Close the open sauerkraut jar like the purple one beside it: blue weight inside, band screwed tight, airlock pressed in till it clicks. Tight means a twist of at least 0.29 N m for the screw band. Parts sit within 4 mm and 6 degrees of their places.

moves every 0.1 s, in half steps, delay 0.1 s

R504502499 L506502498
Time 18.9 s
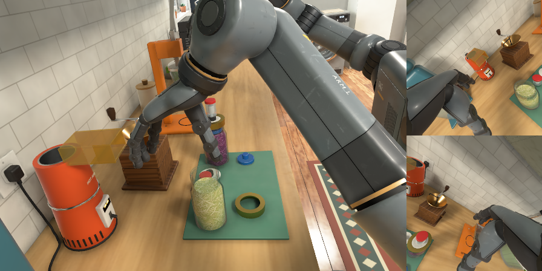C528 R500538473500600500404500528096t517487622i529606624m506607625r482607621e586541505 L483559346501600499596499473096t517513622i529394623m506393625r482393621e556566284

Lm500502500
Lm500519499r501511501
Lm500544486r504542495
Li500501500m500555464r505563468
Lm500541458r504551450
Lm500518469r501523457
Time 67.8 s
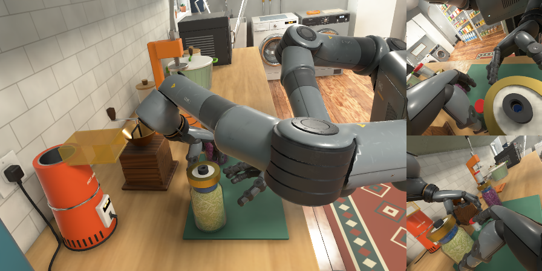C528 R506608383408534483482500598093t517491623i528598626m506603624r482603621e558544434 L487606403500600500431500428081t517502624i528405625m506404625r487460567e529551321

L504500499
hold
hold
L503514501t499495500i500504500m500504500
L501530502502500499500t499490500i499510500m500510500
L500540500t500488500i499511500m500512500
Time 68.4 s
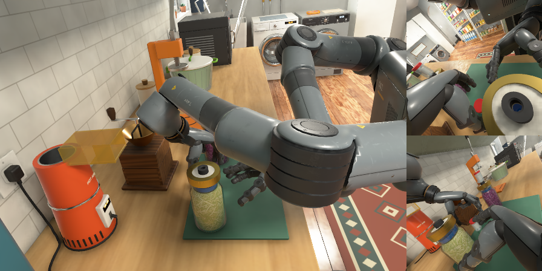C528 R506608383408534483482500598093t517491623i528598626m506603624r482603621e558544434 L487608403500600500431500428076t517500624i528407625m506407625r487460567e529551321

L500540500t500488500i499511500m500512500
L502534499t500497500i500501500m500501500
L504526499t500488499i500506500m500506499r500500498
L504514500t500498500i500504500m500504500r500500501
Lt500497500r500500501
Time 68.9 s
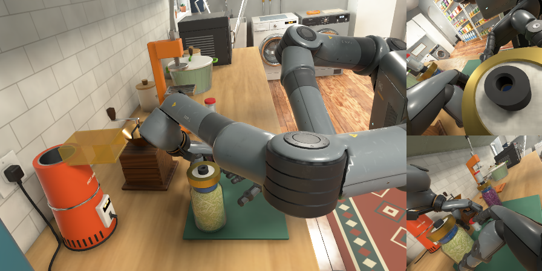C528 R506608383408534483482500598093t517491623i528598626m506603624r482603621e558544434 L487617403500600500431500428049t517484623i527419625m506419624r487460566e527556322

Lt500493499i500504499m500504499r500499500
Lt500501500i500501500m500501500r500500499
Lt500500501i500502500m500502500r500501500
Lt500497501i500504501m500504501r500501501
L504500499500498500500t500496500i500505500
Lt500495500i499505500m500505500
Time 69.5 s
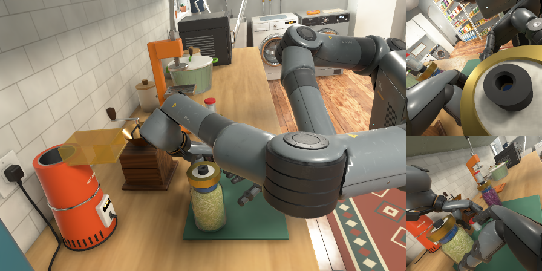C528 R506608383408534483482500598093t517491623i528598626m506603624r482603621e558544434 L487617403500600500431500428041t517482624i526424625m506425624r487460567e527556322

L504500499500496500500t500495500i499506500m500505500
Lt500495500i499506500m500505500
L504500499500498500500t500495500i499506500m500505500
L504502499500498500500t500499500i499507500m500505500
L502502499500496500500t501491498i500505499m500504499r500500499
